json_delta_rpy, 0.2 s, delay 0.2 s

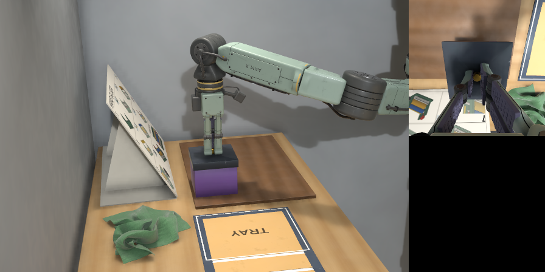R 805 91 121, 0 0 -100, -11 99 0, 12. Base. Camera 835 1383 620, -1 -94 -34, -100 2 -4

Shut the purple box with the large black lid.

{"arm": {"position": {"x": 0.0, "y": -0.2, "z": -2.4}, "grip": 0.06}}
